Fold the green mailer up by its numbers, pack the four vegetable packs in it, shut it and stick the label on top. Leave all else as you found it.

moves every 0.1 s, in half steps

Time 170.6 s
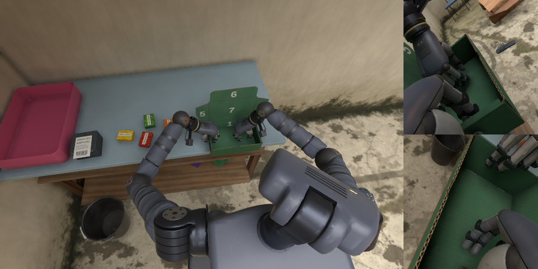C558 R544735395521598498403521507022t515528625i524565625m506565625r490540566l479539560e614693345 L503726387513599502402513487010t515472625i524448626m506447626r490460566l479461560e432698322

Lt501483495i498504497m500504497r500500498l500500498
L498504506t503472490i497509495m499509494r500500497
L498504506498500502500t504466485i497514493m499513492l501500497
Ri504523502m500503500 L498504506m499514492r500500497
Ri504524502 L498506504498500502500i496516493m498515492r500500497l501499497
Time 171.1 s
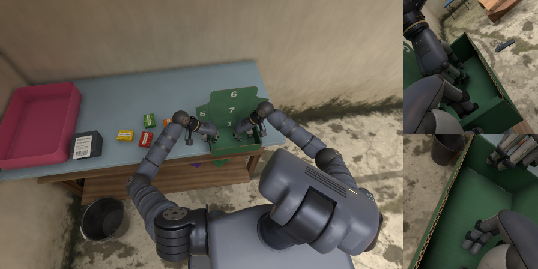C558 R544735395521598498403522507022t515528625i524565625m506566625r490540566l479539560e614693345 L502726387512599501402512487003t515466623i525448624m505448624r490460562l479461557e432698322

L498504504i495514493
Lt504470487i496515493r500500497l500500498
Rm500502501 Lt504470487l500500498
Lr499500497l500500498
Ri504522503
Lt502470487i494514494r500499498l500499498
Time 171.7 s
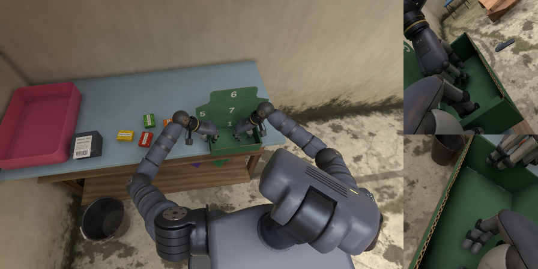C558 R544735395521598498403521507023t515528625i524565625m506566625r490540566l479539560e614693345 L502726387511599501402511487003t516466624i526448625m508448624r490460558l479460553e432698322

Ri503522503m500501501
L498510502t501475490i496511495m497511494
L500522504t501479492i499510495m497510495r499499499l500499499
L500532506t501481494i500509496m498508496
R512542497 L500540506t501483495i499508497r499499499
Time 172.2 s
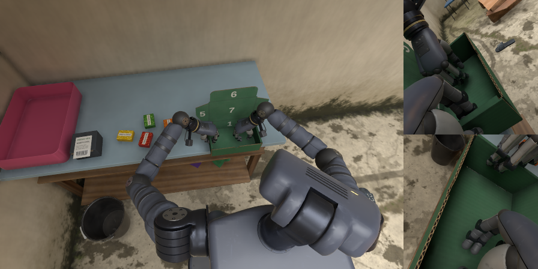C558 R544735395522598498403522507023t515528625i523565625m506566625r490540566l479539560e614692345 L502727387512599502402512487004t515466623i523447625m505447625r490458557l478459551e432698322

Ri504521503 L502550506498500500500t502483495i499508497m501507496r500498499
L502552504t502484495i498507497
L502548504t502484495m500506497
Ri505522502 L502558504496500500500t502484495m499505498
Rm500499500 L502562502t501484495i499505498
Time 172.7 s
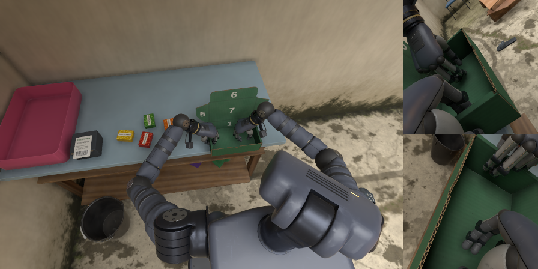C558 R544735395521598499403522507023t515528625i523566626m506567626r490540566l479539560e614692345 L503730387513599504402513487005t515468624i523449624m506449623r490456554l478458551e432700321

Lt501484495
R508518500 L500544502488500507500
R508474500e507480512 L500516502487498517500
R502432502e507464522 L500502502489498519500
R498398506498500498500i500497500 L500500502
